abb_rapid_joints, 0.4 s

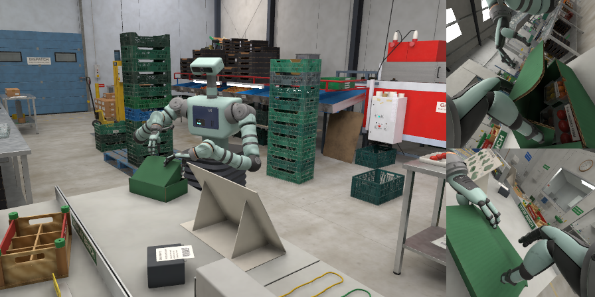R joints 47 34 -35 124 69 -110 86, 452 -60 199, 9 15 -98, 95 30 13, 66, tips 13 0 105, 17 79 107, 4 79 105. L joints 23 29 -18 111 80 -64 -19, 478 80 135, 37 -34 -86, -32 82 -47, 81, tips 13 9 104, 17 -87 105, 4 -84 105. Torso joints 319. Base. Camera 1759 1187 655, -82 -52 -24, -54 84 1
T_ROB_R: MoveAbsJ [46.7,34.1,-35.4,124.2,68.8,-109.7,85.7], vmax, fine, tool0;
T_ROB_R: g_MoveTo 65.9;
T_ROB_R: Set_thumb [12.6,0.3,104.7];
T_ROB_R: Set_index [17.4,79.1,107.1];
T_ROB_R: Set_middle [3.6,78.6,105.1];
T_ROB_L: MoveAbsJ [23.5,28.6,-18.0,111.0,79.5,-64.5,-18.8], vmax, fine, tool0;
T_ROB_L: g_MoveTo 80.6;
T_ROB_L: Set_thumb [12.9,9.2,103.6];
T_ROB_L: Set_index [17.2,-86.9,104.6];
T_ROB_L: Set_middle [3.7,-83.6,105.3];
Set_torso [318.8];
Set_base [0.0,0.0,0.0];

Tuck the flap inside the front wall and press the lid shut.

T_ROB_R: MoveAbsJ [49.7,27.3,-38.2,118.7,70.8,-120.3,108.2], vmax, fine, tool0;
T_ROB_R: g_MoveTo 47.4;
T_ROB_R: Set_thumb [13.6,20.0,104.7];
T_ROB_R: Set_index [17.4,74.1,108.1];
T_ROB_R: Set_middle [3.6,71.6,105.1];
T_ROB_L: MoveAbsJ [23.5,28.6,-18.1,111.0,79.5,-64.5,-18.8], vmax, fine, tool0;
T_ROB_L: g_MoveTo 78.2;
T_ROB_L: Set_thumb [13.6,7.2,104.8];
T_ROB_L: Set_index [17.7,-82.7,105.8];
T_ROB_L: Set_middle [3.7,-83.1,105.2];
